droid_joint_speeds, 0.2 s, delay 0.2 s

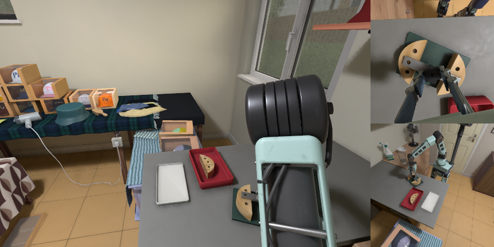R joints -10 32 -35 100 21 55 120, 503 -144 1052, 0 0 -100, -44 90 0, 42. Torso joints 437. Base. Camera 10 140 1603, 89 5 -46, 6 -100 0

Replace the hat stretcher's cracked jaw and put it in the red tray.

[-0.01, -0.01, 0.00, 0.01, 0.00, -0.01, 0.00, 0.51, 0.000, 0.000, 0.000, 0.00]
